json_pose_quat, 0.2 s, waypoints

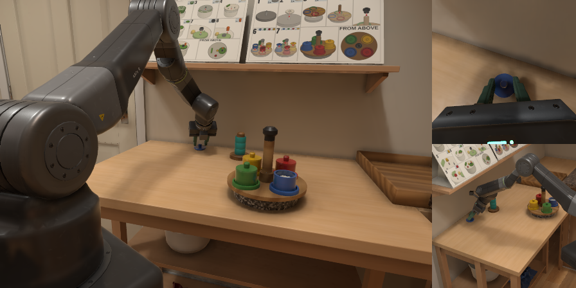R 769 344 892, 41 49 -77, 76 -65 0, 36. Base. Camera -36 -376 1168, 76 60 -25, 62 -78 3
{"arm": {"position": [0.769, 0.344, 0.892], "rotation": [0.143, -0.854, -0.395, -0.308], "gripper": 0.036}, "base": [0.000, 0.000, 0.000]}

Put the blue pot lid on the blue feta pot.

{"arm": {"position": [0.768, 0.343, 0.889], "rotation": [0.144, -0.855, -0.395, -0.304]}}
